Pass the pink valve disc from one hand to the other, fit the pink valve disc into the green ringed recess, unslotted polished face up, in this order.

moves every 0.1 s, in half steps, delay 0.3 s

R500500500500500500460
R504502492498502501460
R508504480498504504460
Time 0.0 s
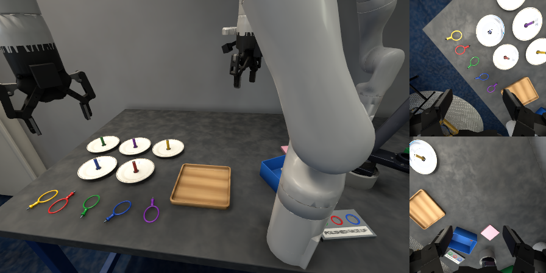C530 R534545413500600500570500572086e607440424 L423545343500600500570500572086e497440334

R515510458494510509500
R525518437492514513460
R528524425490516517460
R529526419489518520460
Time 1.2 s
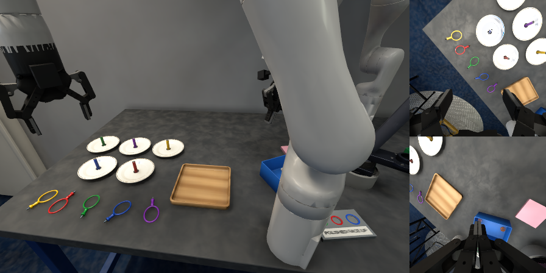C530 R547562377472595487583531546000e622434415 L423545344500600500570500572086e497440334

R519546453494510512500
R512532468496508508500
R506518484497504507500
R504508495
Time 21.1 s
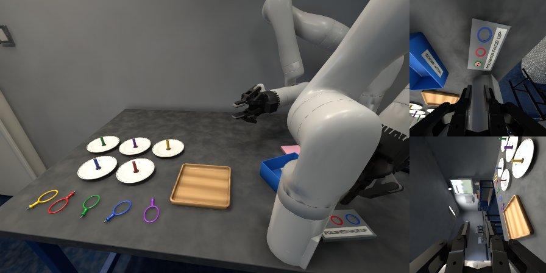C530 R525560394414500449500600500030e564489454 L568578322455589490521500402022e583435310

hold
hold
hold
hold
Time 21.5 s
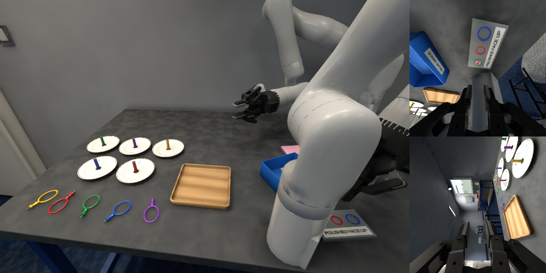C530 R525560394414500449500600500030e564489454 L568577322455589490521500402022e580434309

hold
hold
hold
hold
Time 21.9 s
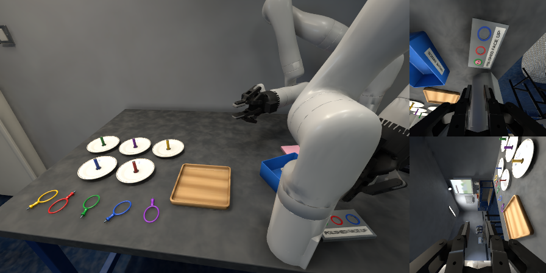C530 R525560394414500449500600500030e564489454 L568577322455589490521500402022e580434309

hold
hold
hold
hold
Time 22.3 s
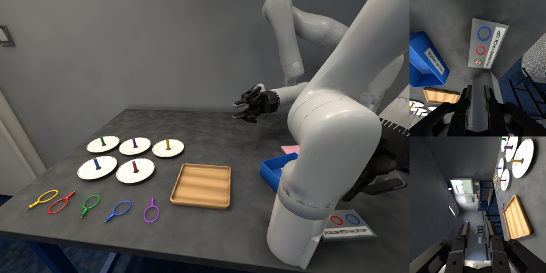C530 R525560394414500449500600500030e564489454 L568577322455589490521500402022e580434309

done
